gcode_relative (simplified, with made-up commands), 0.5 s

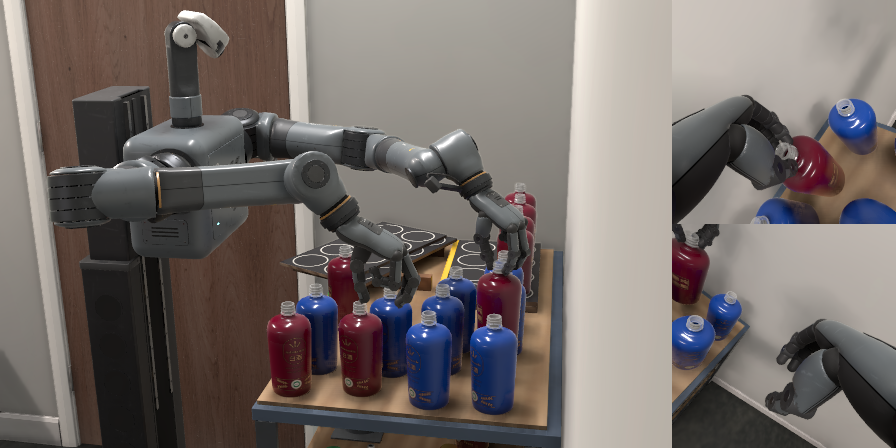R 522 -409 275, 0 0 -100, 100 0 0, 40, tips 17 18 124, 26 75 125, 6 75 124, -13 40 67. L 691 -132 236, -1 0 -100, -91 42 0, 16, tips 17 -31 123, 25 -64 124, 6 -63 124, -14 -42 56. Base. Camera 755 -1728 803, -22 93 -29, 98 22 -3

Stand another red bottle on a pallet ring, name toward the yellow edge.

T2 G91 G1 X-4.6 Y43.4 Z119.0 A0.0 B-0.1 C28.4 S1.1
